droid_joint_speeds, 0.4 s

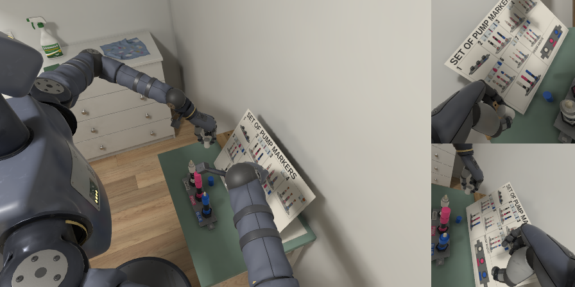R joints 78 42 -88 117 58 -57 37, 485 -52 261, 0 0 -100, 71 71 0, 28, tips 15 17 124, 15 77 125, 7 43 74, -10 40 66, -21 39 59. L joints 55 68 -81 109 57 -36 20, 499 272 147, 0 0 -100, -86 51 0, 8, tips 15 -30 124, 16 -63 125, 6 -44 65, -10 -41 58, -22 -41 53. Torso joints 822. Camera 243 -423 929, 26 63 -73, 91 -41 -3

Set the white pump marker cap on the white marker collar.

[0.03, 0.00, -0.05, 0.00, 0.00, 0.03, 0.02, 0.71, 0.000, 0.000, 0.000, 0.000, 0.000, 0.000, 0.000, 0.000, 0.000, 0.000, 0.000, 0.000, 0.000, 0.000, 0.000, 0.20, 0.16, -0.04, 0.44, 0.74, -0.15, -1.09, 1.00, 0.000, 0.000, 0.000, 0.000, 0.000, 0.000, 0.000, -0.003, -0.002, 0.000, -0.002, -0.004, -0.001, -0.002, -0.003, 0.004]
